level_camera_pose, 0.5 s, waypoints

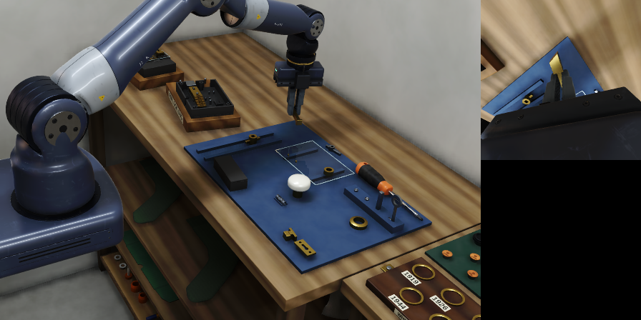R 180 689 1349, 0 100 0, 99 0 17, 7. Base. Camera 755, 4 53 85, 100 -7 0
R545672587500600500599500517007 B500500500

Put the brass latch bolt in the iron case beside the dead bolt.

R510667610500600500596500527000
